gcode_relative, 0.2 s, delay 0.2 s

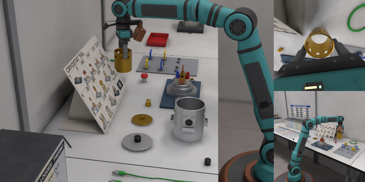R 699 -453 144, 0 0 -100, 7 -100 0, 86. Camera 953 1374 827, -16 -89 -44, -99 17 1

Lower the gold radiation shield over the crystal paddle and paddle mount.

G91 G1 X-30.3 Y27.0 Z20.1 A0.0 B0.0 C0.0 S76.2
